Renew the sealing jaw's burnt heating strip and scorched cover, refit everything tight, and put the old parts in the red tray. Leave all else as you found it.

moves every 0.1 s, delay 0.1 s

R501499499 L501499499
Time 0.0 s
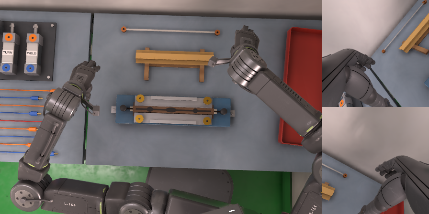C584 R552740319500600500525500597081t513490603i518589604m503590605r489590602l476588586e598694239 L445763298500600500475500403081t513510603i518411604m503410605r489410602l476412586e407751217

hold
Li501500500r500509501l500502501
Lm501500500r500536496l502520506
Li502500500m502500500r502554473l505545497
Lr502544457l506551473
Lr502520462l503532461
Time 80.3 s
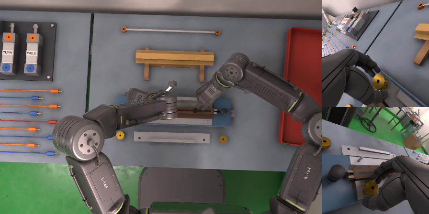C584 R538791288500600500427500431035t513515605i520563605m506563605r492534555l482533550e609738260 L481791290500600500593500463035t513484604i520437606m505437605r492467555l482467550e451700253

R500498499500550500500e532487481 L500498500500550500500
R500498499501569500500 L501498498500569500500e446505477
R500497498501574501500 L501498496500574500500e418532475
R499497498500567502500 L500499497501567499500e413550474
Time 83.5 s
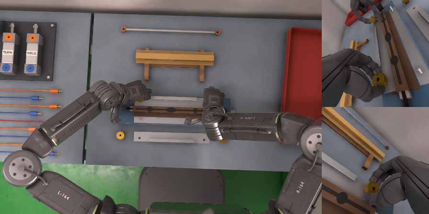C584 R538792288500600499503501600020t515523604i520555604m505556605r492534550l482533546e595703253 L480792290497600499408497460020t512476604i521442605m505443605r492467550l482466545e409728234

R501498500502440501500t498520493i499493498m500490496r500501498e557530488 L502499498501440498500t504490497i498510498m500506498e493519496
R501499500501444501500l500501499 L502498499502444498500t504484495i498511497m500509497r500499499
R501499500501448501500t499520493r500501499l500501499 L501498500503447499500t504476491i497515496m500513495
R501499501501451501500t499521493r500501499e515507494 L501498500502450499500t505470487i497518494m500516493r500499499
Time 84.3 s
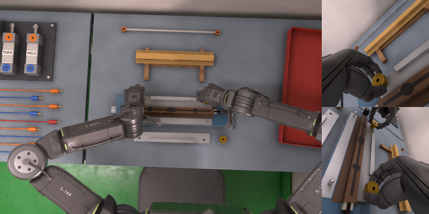C584 R538792287502600500407502537020t514523604i520555604m505556604r492536548l482535543e620717249 L480791289500600499506499400020t514476604i521444605m505444605r491464547l482465543e411730238

R500499501500433502500t499531486 L501499500500434501500t502480493i497512496m500509496e578431538
R500499501499425502500t498530487m500487495 L500499500500426502500t503483495i498511497m500509497e593428533
R500499501499424503500t498524491i499491497m500490496e458529530 L499498500501424502500t503488497i499508498m500507498e593440523
R499498500499442503500t499509498i500496499m500496499 L499497500501442502500t502495499i500503499m500503499e571460512
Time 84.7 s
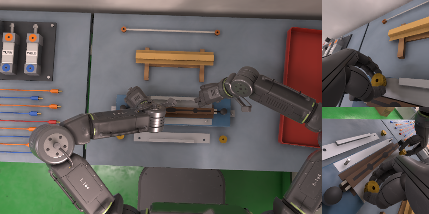C584 R538792288502600501406502465020t515524604i520556604m505556605r492536548l482535543e619733254 L481792289501600498571498429021t512477604i520444605m505443605r491464547l482465543e432712250

R498498500499466502500t500499501i500499500m499499500 L499498499501466501500t500499500i500499500m500499500
Rt500498500i499500499m500500499 Lt500500499e521489501
Rt499498500i499501500m500501500 Lt501501499i499498500m500498500
Rt498498500i499501500m500502500 Lt501501500i500497500m500498500
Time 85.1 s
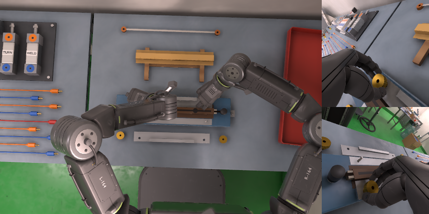C584 R538791288499600500427500432024t517521605i520558604m504557605r492536548l482535543e610737260 L481791290500600500593500462024t512479604i520443605m505442605r491464547l482465543e449702253

Rt498494499i500504500m500505500r500500501l500500501 Lt501504500i500495500m500495500r500500501l500500501
Rt497494499i500506500l500500502 L500499500t500506500i500495500r500500503
Rt498496500m501504500r500499505l500499502 Lt500504500r500501503l501502504
Rt498499501i500501501l501498504 Lr500502505l500501503
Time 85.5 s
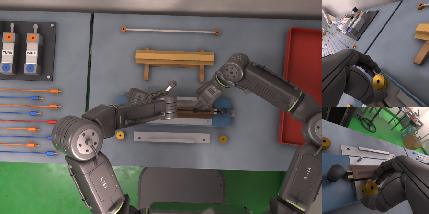C584 R538791288500600500427500431034t514515604i520563605m504562605r492535549l481535544e609737260 L481791290500600500593500463034t512484604i520437605m505437605r491464549l481465544e450701253

Rr500499502l500499503 Lr500500503l501502503
Rr500500502 Lr500500503l501501502
R500500499500503500500t500501500l500500501 L500499499500503500500l501501502e507494498
R500500499500522500500l500500501 L500499499501522500500r500500502e501487490
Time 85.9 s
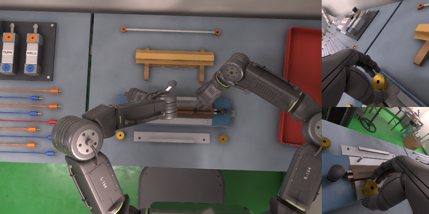C584 R538791288500600500427500431035t513515605i520563606m505563605r492534553l481533547e609737260 L481791290500600500593500463036t512485604i520437605m505437605r491465553l482468548e450701253

R501499499500547499500r500499503l501499503e530487482 L500499499500546500500l500500501
R501498498500566500500i500501500r500499502 L501499497500566500500r500500501e445509480
R500498498500574500500 L501499497500574500500l500499501e415537477
R498498498500567502500 L500499498501567500500r500501501e410553476
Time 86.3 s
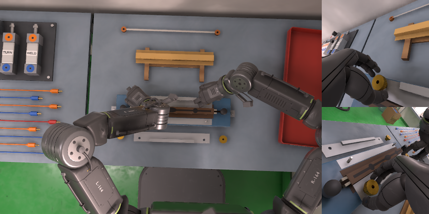C584 R539791288502600500403502476035t513515605i520563606m505563605r492534555l482532550e617733256 L481791290500600499563499423036t512485604i520437605m505437605r491466554l482468549e445698249

R497498498500556502500 L498499499502556500500e423556474
R498498498501546502500 L498499500502547500500e439551473
R501498498500542501500e474443490 L499499500501543500500e451547473
R501499497500541501500e482465494 L499499500501542499500e460544473
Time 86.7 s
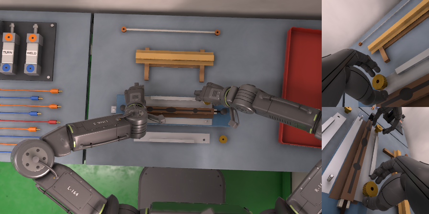C584 R538791288501600500408501539035t513515605i520563606m505563605r492534555l482532550e619718249 L481791289500600499504499400036t512485604i520437605m505437605r491466555l482467550e420714241

R501499497499542501500e497498501 L499499499501542499500e467541474
R500499499500544501500e505519507 L499499500501543499500e475533478
R500498501501548501500 L499500500500546500500
R500498502502555501500 L499500500500553500500e490518490
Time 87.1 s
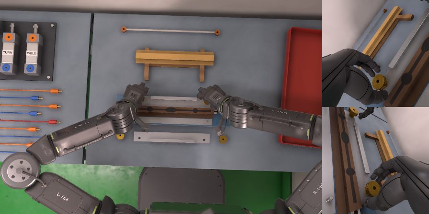C584 R538792287501600498436502576035t513515605i520563606m505563605r492534555l482532550e616712248 L481791289499600499457499410036t512485604i520437605m505437605r491466555l482467550e408727233

R499498501502561501500 L499499500500560499500e495519498
R499498500501567501500e448488520 L499498500501567498500
R499499499501571500500e427470515 L500498500501571498500
R500499499501575499500e414462508 L502498500501575498500
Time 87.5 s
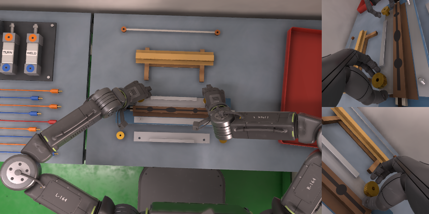C584 R538791288499600499499501600035t513515605i520563606m505563605r492534555l482532550e608714254 L480791289498600499410498456036t512485604i520437605m505437605r491466555l482467550e406733231

R501499499501577498500t500503500i500497500m500498501e408464500 L503498499500577498500t500498500i500503500m500502500
R501499499501573498500t500506500i500494500m500496501e416473494 L503498499500574497500t500495500i500505500m500505500
R501499499501567499500m500495500e435488496 L503498498499567498500i500505500e538498541
R500499499500557500500t500505500i500494500m500494500e455500499 L503499498499557499500t500496500i500505500m500505500e540480536
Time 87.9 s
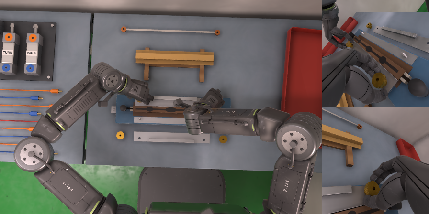C584 R538791288500600500573500568028t513519605i520559606m505560606r492534555l482532550e581702255 L480791290499600500407499537030t512482604i520440605m505440605r491466555l482467550e413736242

R500499498500539500500t500506498i500497499m500496498l500500499 L502499499500539500500t500497500i500505500m501500500e532477525
R500499498t502523492i499489496m500489495r500501498l500500498 Lt500497500m500499500
Rt505537481i498482493m499482491r500500497 Lt501490498i499506498m500505498
Rt506541476i497479491m499479489l501500498 Lt503475491i498515495m499514495r500500498l500500498
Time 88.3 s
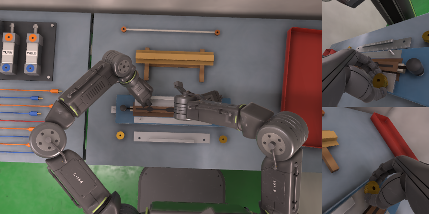C584 R538791288500600500595500532021t513523604i520555605m506558605r492534554l482532549e570702255 L481791290500600500431500572025t513479604i520442606m505441605r491466555l482467550e423730251

Rt506542475i497477491m498476489r500500498l501501498 Lt505462481i497522491m499520491l501500498
Rt506539477i497478491m497477489r500500498 Lt505465482m499518492r500500497
R501498499500485500500t505536480i495482493m495479490r500500498l500500498 L501499498500485500500t504470487i497519494m500516494l501499498
R502499499500461500500t507530487i491493498m494482493r500500498l500500498 L501499498500460500500t504473489i496516495m501514495r500500498e477496478
